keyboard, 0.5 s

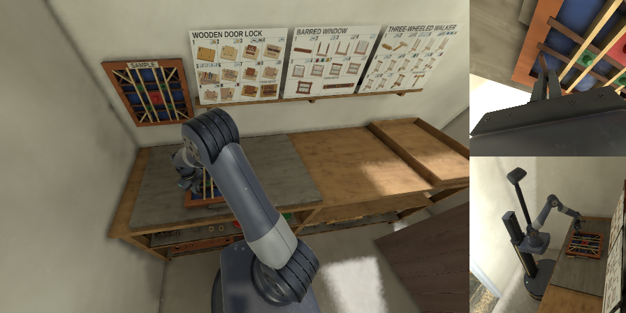R -191 688 395, 7 100 -6, 60 0 80, 7. Base. Head -8 48. Camera 769, 0 74 67, 100 0 0

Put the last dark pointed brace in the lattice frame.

> a2 f12 w2 i1 j1 x7
